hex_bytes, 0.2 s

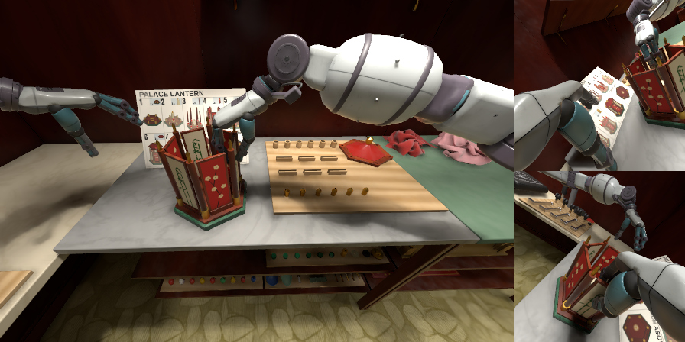R -64 259 393, -7 100 0, -100 -7 0, 6, tips 22 44 153, 34 70 155, 9 70 154. L -408 227 449, 24 94 26, -65 35 -68, 119, tips 22 14 152, 30 -130 154, 6 -130 154. Base. Head -1 39. Camera 433, 0 63 78, 100 0 0

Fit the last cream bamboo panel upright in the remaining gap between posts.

8028007F3800800800F047FE7F380180280F8008008107FE800800800800800800000800800800800800800800800800800800800800800
